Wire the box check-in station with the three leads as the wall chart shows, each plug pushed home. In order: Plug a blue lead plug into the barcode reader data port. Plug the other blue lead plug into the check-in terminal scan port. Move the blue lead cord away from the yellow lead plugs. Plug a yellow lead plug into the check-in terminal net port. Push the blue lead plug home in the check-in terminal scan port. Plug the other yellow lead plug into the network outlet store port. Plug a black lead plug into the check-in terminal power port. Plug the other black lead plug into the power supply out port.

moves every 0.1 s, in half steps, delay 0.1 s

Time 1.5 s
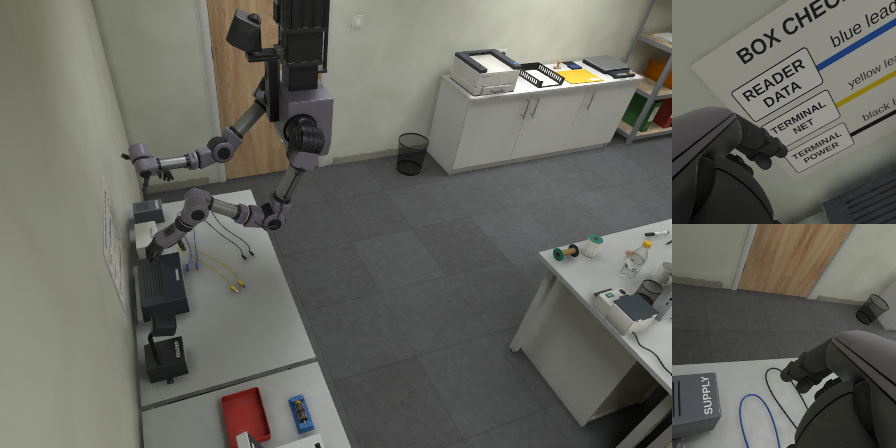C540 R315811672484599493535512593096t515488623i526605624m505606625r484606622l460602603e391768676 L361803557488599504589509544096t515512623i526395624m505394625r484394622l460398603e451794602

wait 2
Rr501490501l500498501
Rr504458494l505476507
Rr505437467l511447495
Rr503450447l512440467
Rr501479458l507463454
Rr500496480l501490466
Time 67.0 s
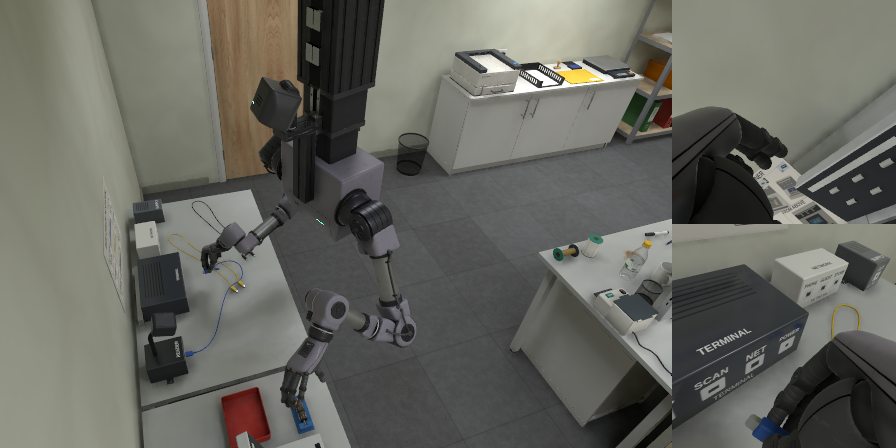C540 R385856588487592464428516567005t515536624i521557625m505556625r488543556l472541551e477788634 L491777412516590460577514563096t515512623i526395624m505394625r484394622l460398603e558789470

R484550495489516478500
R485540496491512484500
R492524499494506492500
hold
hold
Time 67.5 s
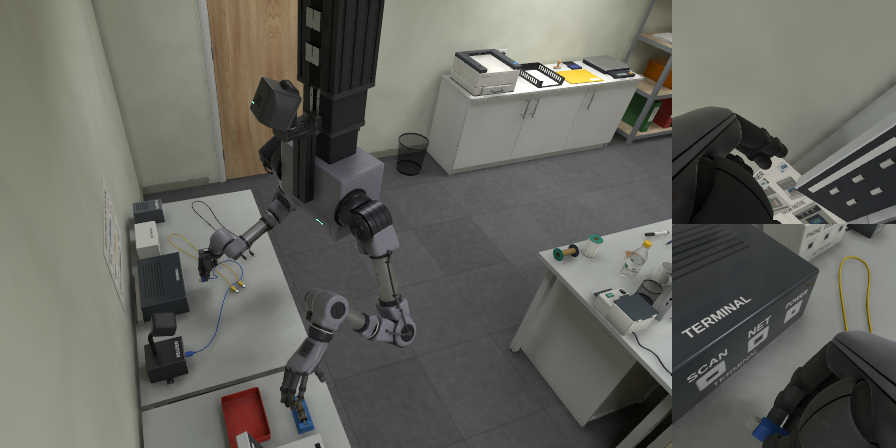C540 R382867587495590457438531572005t515536624i521557625m505556625r488543556l472541551e467792630 L491777412516590460577514563096t515512623i526395624m505394625r484394622l460398603e558789470

R500498500
R498500501499500498500
R494504502489502491500
R490506503477504482500
R485506503474504477500
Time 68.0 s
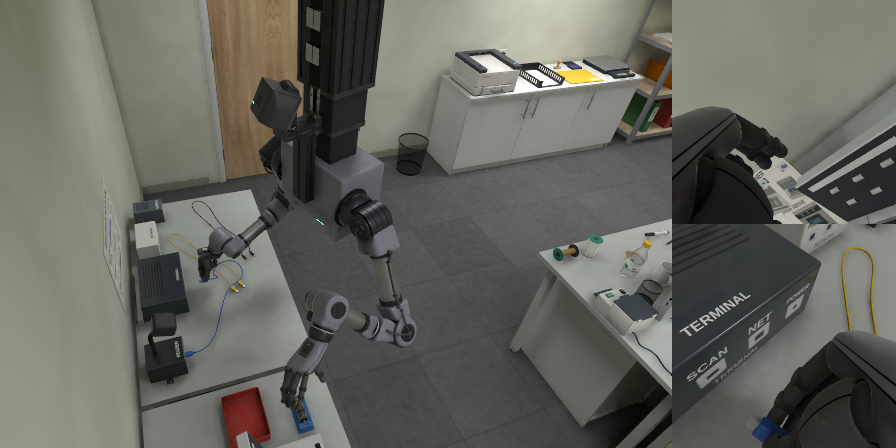C540 R381867586499588452440537571005t515536624i521557625m505556625r488543556l472541551e465791632 L492777412516590460577514563096t515512623i526395624m505394625r484394622l460398603e559789470

R487508502472504476500
R487508499471504477500
R487508502471504477500
R488508504471504477500
R487508502471504477500
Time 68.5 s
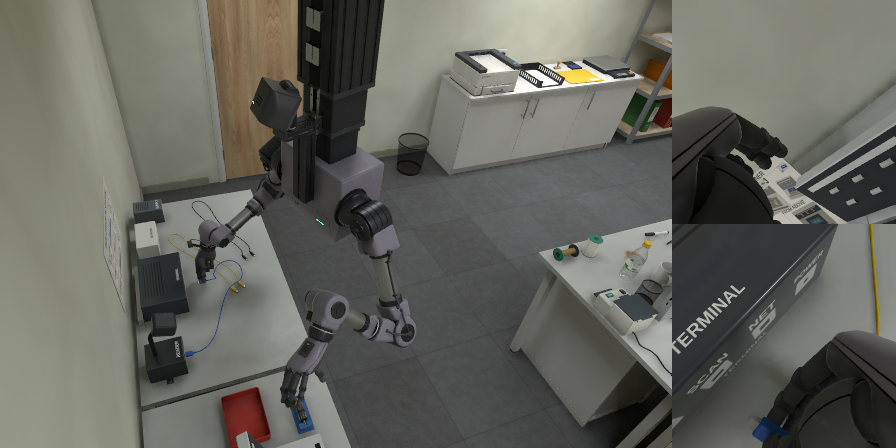C540 R378869586513571431454566559005t515536624i521557625m505556625r488543556l472541551e452785641 L492777412516590460577514563096t515512623i526395624m505394625r484394622l460398603e559789470

R490508503471504477500
R490508503471504477500
R488510501471504477500
R488510501474504477500
R488510501474504477500
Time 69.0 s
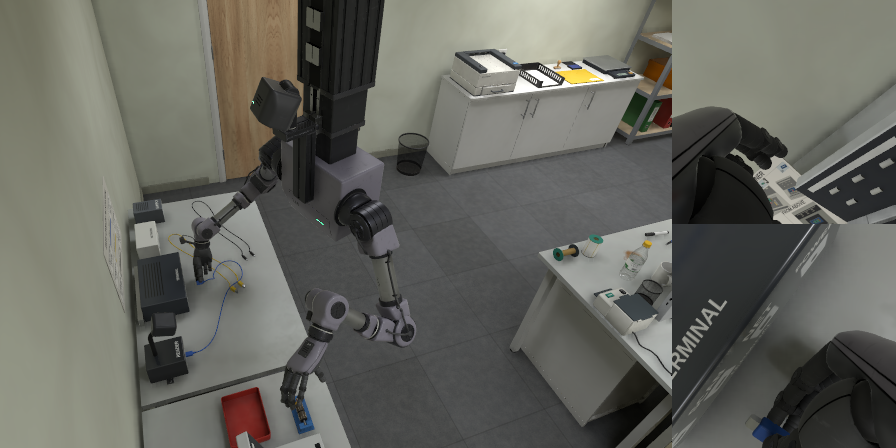C540 R376870586522547414472587540005t515537624i521557625m505556625r488543556l472541551e439781644 L491777412516590460577514563096t515512623i526395624m505394625r484394622l460398603e558789470

R488510501471504477500
R487510499471506477500
R485510496472504478500
R480510492481502484500
R476508490490502493500
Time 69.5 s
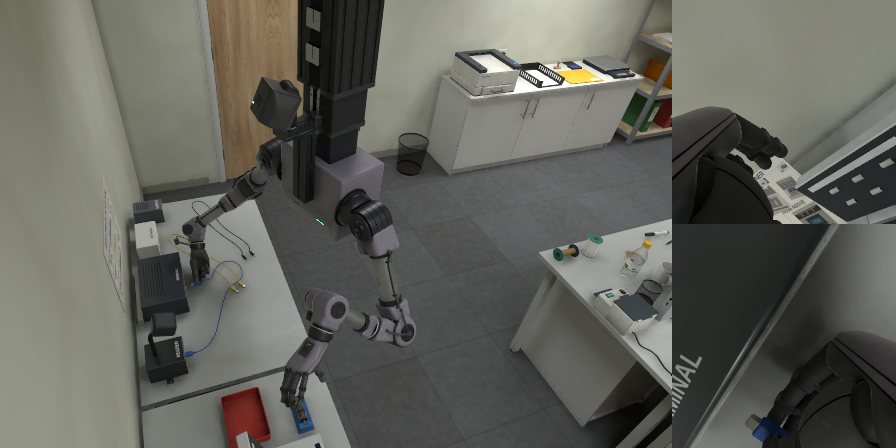C540 R372872585525519405492598517005t515537624i521557625m505556625r488543556l472541551e427783635 L492777412516590460577514563096t515512623i526395624m505394625r484394622l460398603e558789470

R485506493498500497500
R496504498
hold
hold
R494500499t501516494
R490500497t501517493i499491497
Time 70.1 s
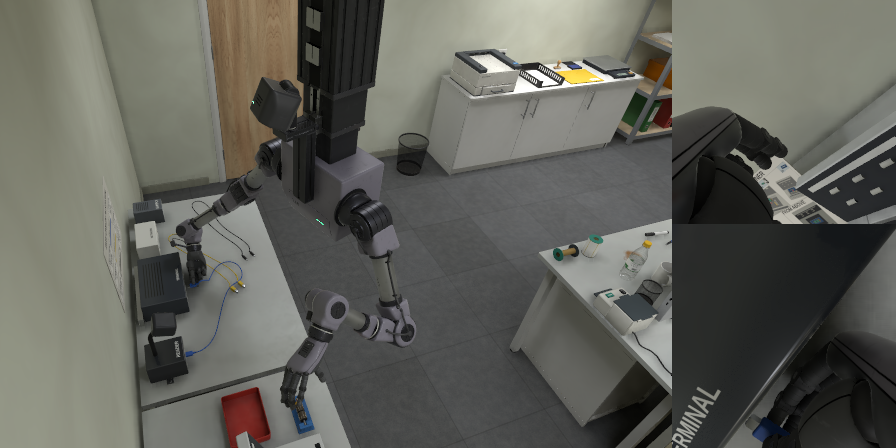C540 R370873584525516404495599515005t515537624i521557625m505556625r488543556l472541551e421784627 L491777412516590460577514563096t515512623i526395624m505394625r484394622l460398603e558789470

R489500495m500494497
R492500496t501517494m500493497
R493500497
R493498497
R492498496
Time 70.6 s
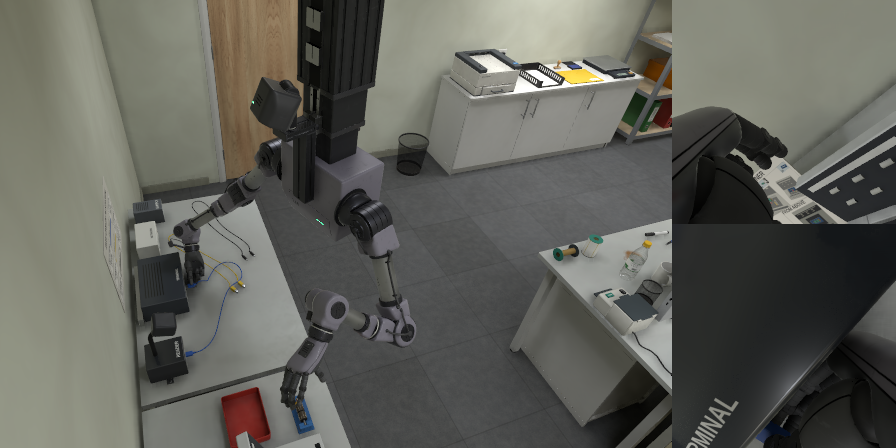C540 R367873583525516404495599515005t515537624i521557625m505557625r488543556l472541551e419784624 L492777412516590460577514563096t515512623i526395624m505394625r484394622l460398603e558789470

R491498494
R491496494498500501500
R492496496
hold
hold
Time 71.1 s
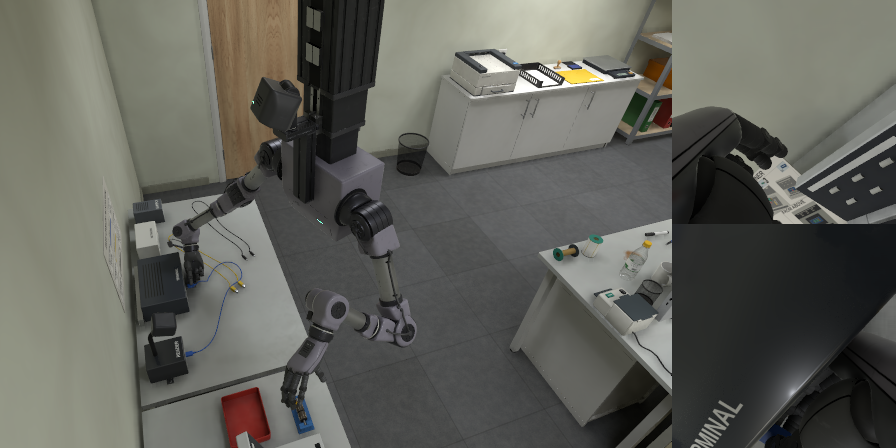C540 R367873583525515404495599515005t514537624i521557625m505557625r488543556l472541551e418784623 L492777412516590460577514563096t515512623i526395624m505394625r484394622l460398603e558789470

R499498498t504517494
R507500503
R511500505
R515500507
R511500505
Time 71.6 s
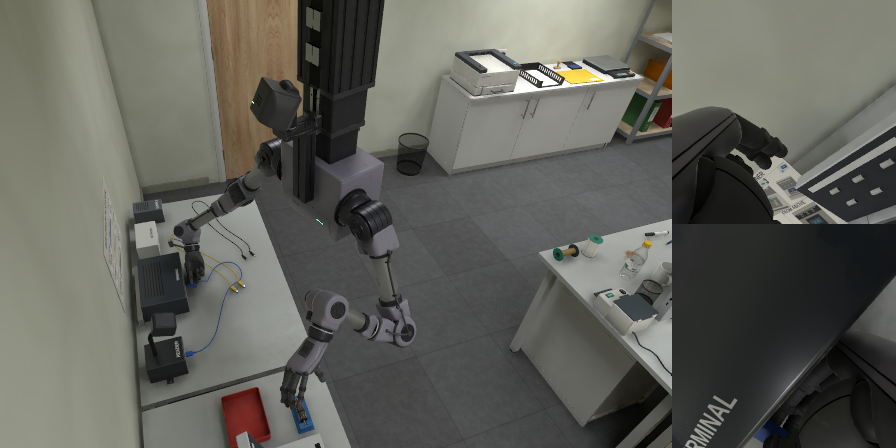C540 R368873583525515404494599514005t515537624i521557625m505557625r488543556l472541551e420784625 L491777412516590460577514563096t515512623i526395624m505394625r484394622l460398603e559789470

hold
hold
R500500500
R500500500
R496502498502500499500
R490504497
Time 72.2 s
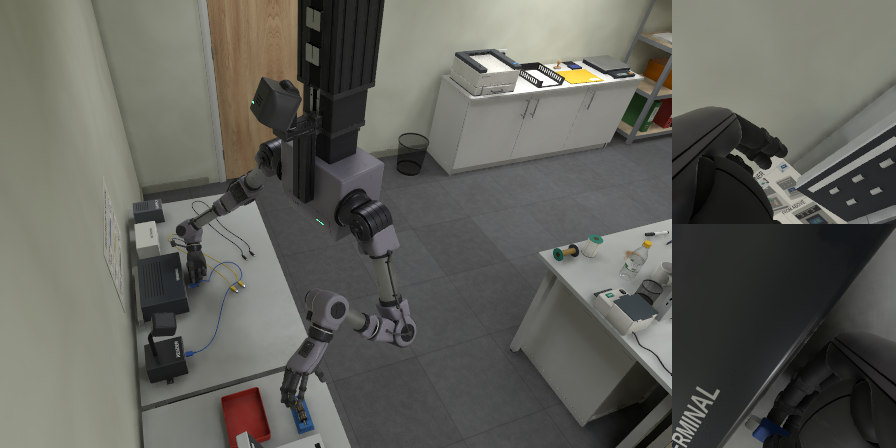C540 R370873584525515404494599514005t515537624i521557625m505557625r488543556l472541551e421784627 L492777412516590460577514563096t515512623i526395624m505394625r484394622l460398603e559789470

R489502495
R492502496
R493500497
R493500497
R492498496500500500500
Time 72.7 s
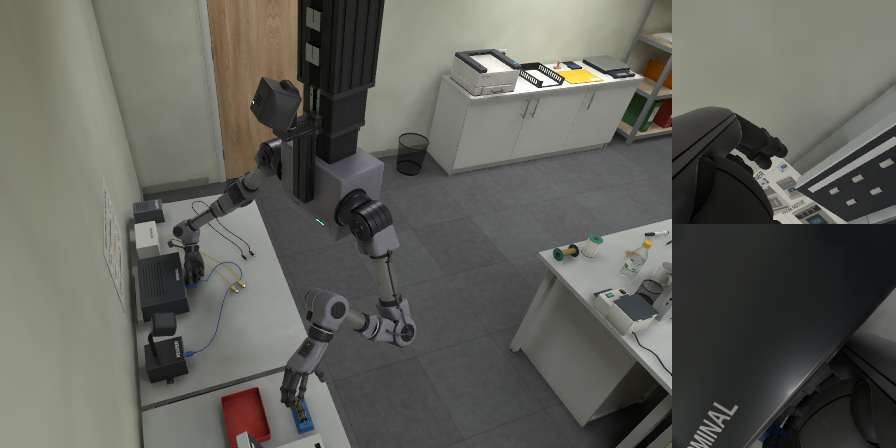C540 R367873583525516405495599515005t515537624i521557625m505556625r488543556l472541551e419784624 L492777412516590460577514563096t515512623i526395624m505394625r484394622l460398603e558789470

R493498493
R493498493
hold
hold
R500500497
R507500500
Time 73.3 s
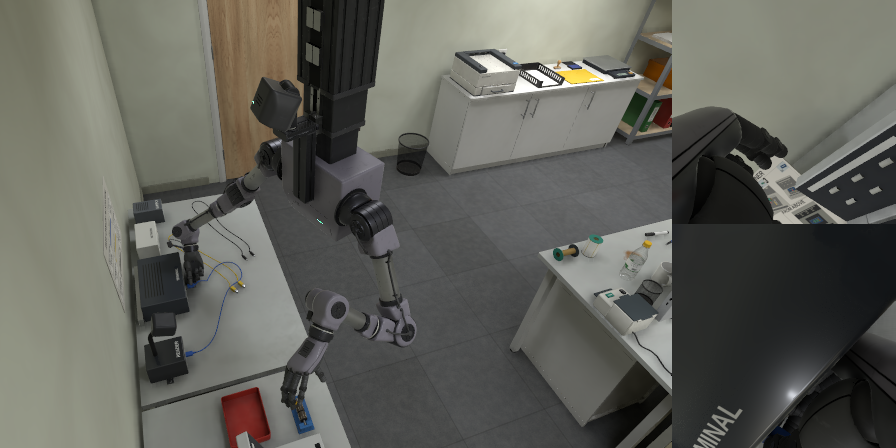C540 R367873583525516405495599516005t515537624i521557625m505556625r488543556l472541551e418784623 L492777412516590460577514563096t515512623i526395624m505394625r484394622l460398603e558789470

R512500503
R516500505
R512500506
hold
hold
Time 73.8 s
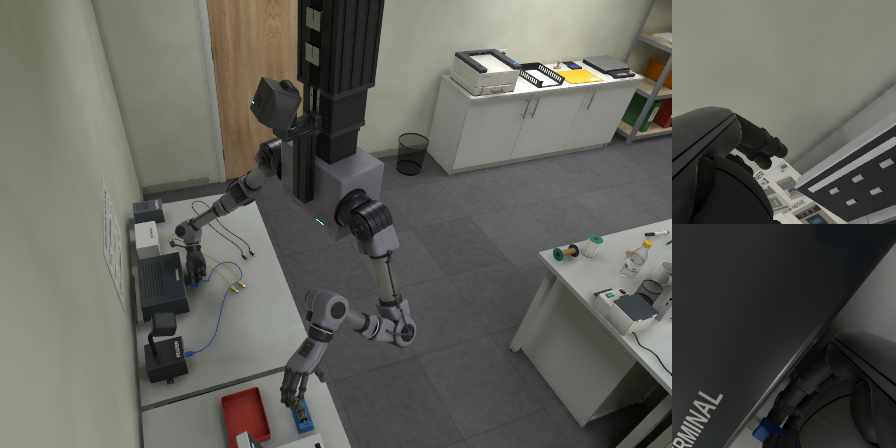C540 R370873584525516405495599515005t515537624i521557625m505556625r488543556l472541551e421784626 L492777412516590460577514563096t515512623i526395624m505394625r484394622l460398603e559789470

hold
R496498498498500501500
R492494496
R489494495500500503500
R490498497
